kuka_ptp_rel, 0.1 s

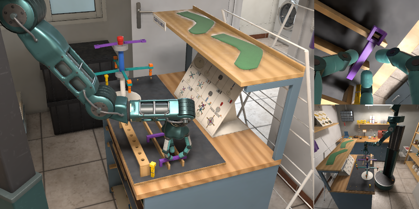R joints 63 28 64 39 -103 76, 339 -352 68, 0 0 -100, -69 -72 0, 29, tips 0 -23 152, 20 12 153, -20 11 152. Torso joints 837. Base. Camera -533 -722 834, 77 39 -51, 46 -89 1

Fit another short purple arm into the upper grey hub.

PTP_REL {A1 0.02, A2 0.21, A3 -1.37, A4 -0.14, A5 0.91, A6 -0.76}
GRIP(29.5)
